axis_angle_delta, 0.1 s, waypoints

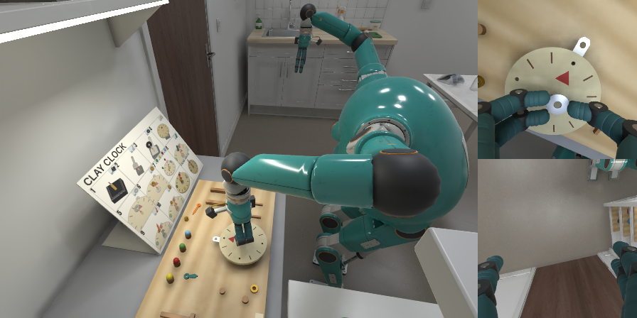R 386 -471 263, 0 0 -100, 0 100 0, 126, tips 0 -75 146, 12 74 147, -12 74 147. L 369 463 70, 0 0 -100, 60 -80 -1, 18, tips 0 19 130, 12 -16 130, -12 -15 131. Base. Camera 208 841 645, 30 -73 -61, -93 -36 -3

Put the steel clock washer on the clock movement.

right position: 0.0 0.0 0.0; rotation: -0.85 0.47 -0.23 0.1
left position: -0.8 0.0 -0.1; rotation: -0.10 0.13 -0.99 0.7; gripper: 0.3; thumb: 0.0 -0.3 -0.2; index: 0.0 0.2 -0.1; middle: 0.0 0.3 -0.1
base: 0.0 0.0 0.0
